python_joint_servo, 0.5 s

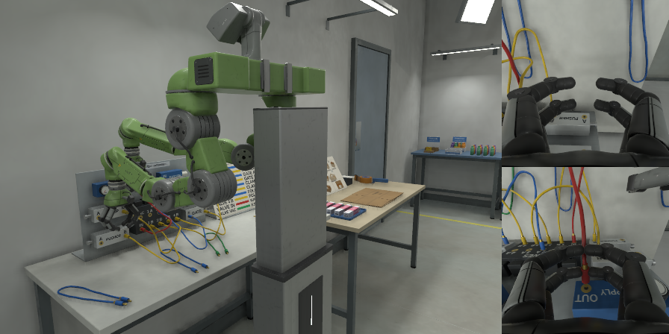R joints -29 44 49 15 52 -137 -8, 597 83 266, 1 0 -100, 3 100 0, 0, tips 18 -9 132, 18 6 131, -18 10 130, -18 -12 130. L joints 3 -22 86 49 59 -147 -33, 481 218 170, 0 0 -100, 0 100 0, 26, tips 18 21 131, 18 -21 131, -18 -21 131, -18 21 131. Torso joints 802. Base. Camera -641 818 578, 64 -76 -16, -77 -64 -2
right.servo_j([-0.500, 0.761, 0.853, 0.269, 0.900, -2.394, -0.141])
right.gripper.move(0.000)
right.move_thumb(0.018, -0.009, 0.132)
right.move_index(0.018, 0.006, 0.131)
right.move_middle(-0.018, 0.010, 0.130)
right.move_ring(-0.018, -0.012, 0.130)
left.servo_j([0.048, -0.388, 1.499, 0.848, 1.034, -2.562, -0.584])
left.gripper.move(0.026)
left.move_thumb(0.018, 0.021, 0.131)
left.move_index(0.018, -0.021, 0.131)
left.move_middle(-0.018, -0.021, 0.131)
left.move_ring(-0.018, 0.021, 0.131)
torso.move(0.802)
base.move(0.000, 0.000, 0.000)

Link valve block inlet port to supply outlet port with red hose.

right.servo_j([-0.496, 0.774, 0.809, 0.313, 0.847, -2.348, -0.184])
right.move_thumb(0.018, 0.015, 0.112)
right.move_index(0.018, -0.025, 0.102)
right.move_middle(-0.018, -0.019, 0.105)
right.move_ring(-0.018, 0.018, 0.106)
left.servo_j([0.048, -0.380, 1.494, 0.843, 1.033, -2.561, -0.585])
left.move_index(0.018, -0.021, 0.130)
